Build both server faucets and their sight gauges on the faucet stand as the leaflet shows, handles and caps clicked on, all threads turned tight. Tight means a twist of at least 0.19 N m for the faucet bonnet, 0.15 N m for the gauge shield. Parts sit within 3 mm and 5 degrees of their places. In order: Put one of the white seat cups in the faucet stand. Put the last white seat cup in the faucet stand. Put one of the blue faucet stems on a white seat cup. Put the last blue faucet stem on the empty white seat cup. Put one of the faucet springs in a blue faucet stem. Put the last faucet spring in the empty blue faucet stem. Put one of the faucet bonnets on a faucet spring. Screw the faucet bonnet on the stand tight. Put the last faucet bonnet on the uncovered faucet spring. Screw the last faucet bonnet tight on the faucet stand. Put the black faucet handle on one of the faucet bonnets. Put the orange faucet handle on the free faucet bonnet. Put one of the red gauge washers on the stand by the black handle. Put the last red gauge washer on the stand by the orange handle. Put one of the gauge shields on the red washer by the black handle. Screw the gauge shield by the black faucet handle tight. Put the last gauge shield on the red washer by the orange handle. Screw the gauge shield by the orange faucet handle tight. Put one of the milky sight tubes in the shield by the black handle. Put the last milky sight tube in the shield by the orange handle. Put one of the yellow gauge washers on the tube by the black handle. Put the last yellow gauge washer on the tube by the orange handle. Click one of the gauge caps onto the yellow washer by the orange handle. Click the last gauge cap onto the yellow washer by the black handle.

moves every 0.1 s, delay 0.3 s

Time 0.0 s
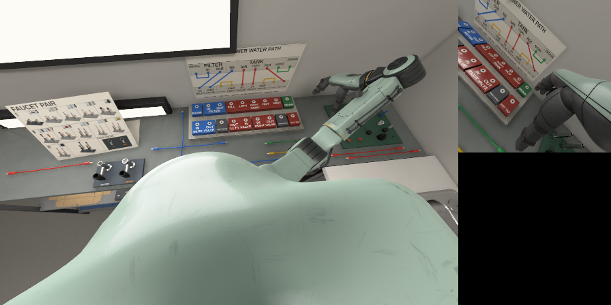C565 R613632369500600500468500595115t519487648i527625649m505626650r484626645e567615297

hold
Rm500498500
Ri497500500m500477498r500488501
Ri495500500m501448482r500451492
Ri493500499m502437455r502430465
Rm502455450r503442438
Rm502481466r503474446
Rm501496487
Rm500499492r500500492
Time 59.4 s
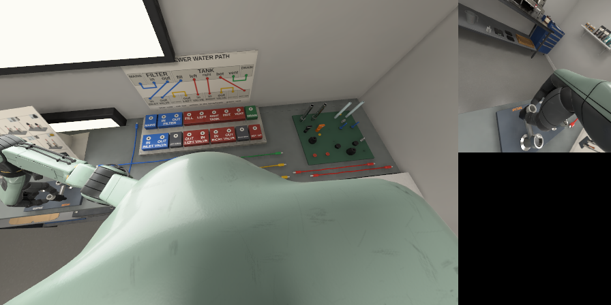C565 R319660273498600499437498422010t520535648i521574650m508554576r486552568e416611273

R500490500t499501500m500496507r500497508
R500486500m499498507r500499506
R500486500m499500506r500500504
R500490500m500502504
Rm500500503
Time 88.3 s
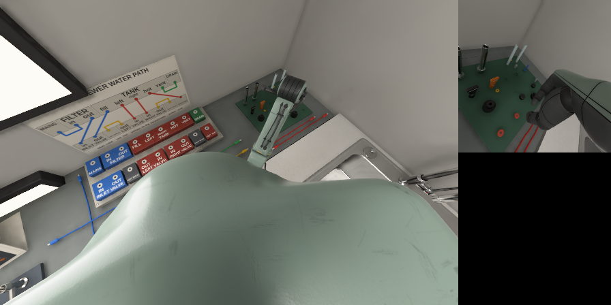C565 R569646368501600499563500577007t520537648i521575650m508553590r487549580e524648289

R516506538
R519507545
R521508550
R521508550
R519508547
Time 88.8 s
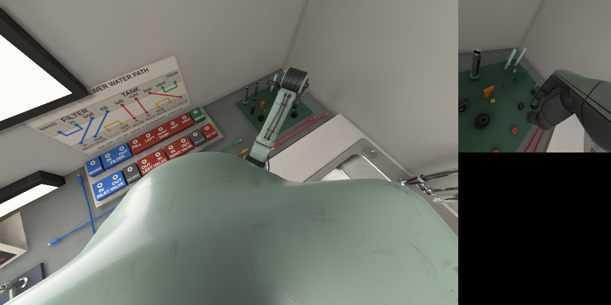C565 R575648381500600499563501577007t520537648i521575650m508553590r487549580e527643296

R518507543
R517506540
R515506537
R513505534502501500500
R513506531
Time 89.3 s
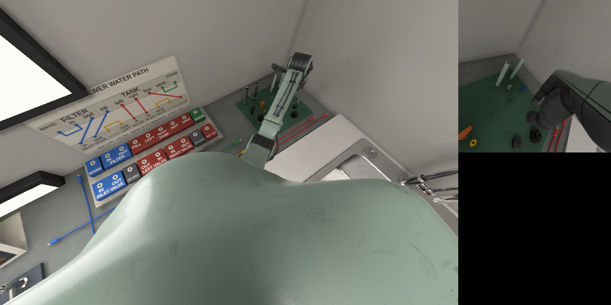C565 R586653407500600498563502577007t520537648i521575650m508553590r487549580e534628312

R511508526
R508511520
R505513512
R503512505
R501507502
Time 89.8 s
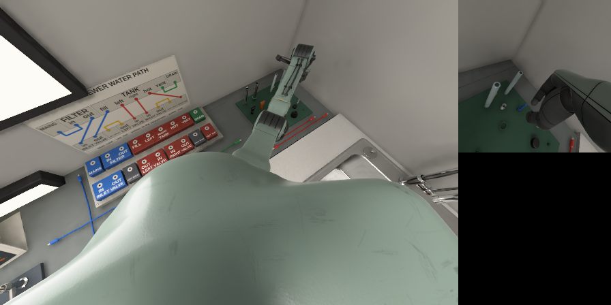C565 R594657425499600499564502577007t520537648i521575650m508553590r487549580e540611323

hold
hold
hold
hold
hold
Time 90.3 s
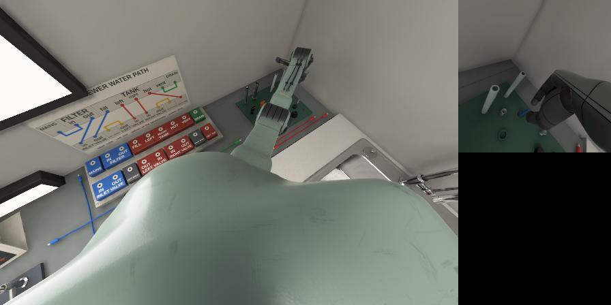C565 R596661428500600500564501577007t520537648i521575650m508553590r487549580e541606326

R501499499
hold
hold
hold
R501505502
R502510504
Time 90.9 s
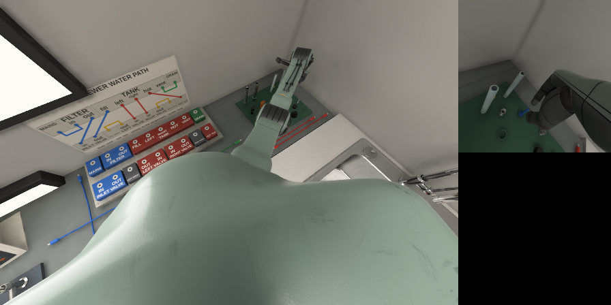C565 R596661428500600500564500577007t520537648i521575650m508553590r487549580e541607326

R502513503
R501513501
R500510500
R499507500
R499504500
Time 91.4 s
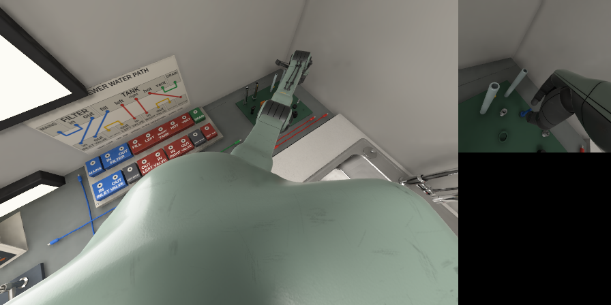C565 R596666429500600499564501577007t520537648i521575650m508553590r487549580e541604327

R500502500
hold
Rt500502500i500498500
Rt500505500i501495500
Ri501495500
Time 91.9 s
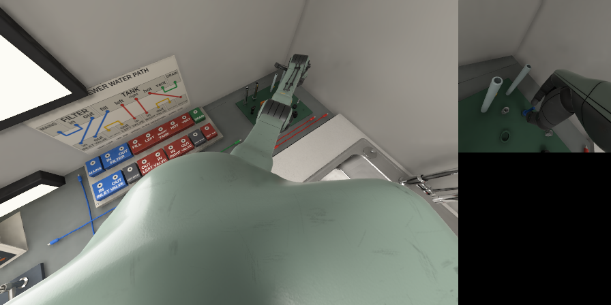C565 R596669429500600500564500577007t520537648i521575650m508553590r487549580e541604327

Rt500504500i501494500
Rt500504500i501495500
Rt500504500i501495500
Rt499504500i500494500
Rt500502499i500496499m500500499r500500499
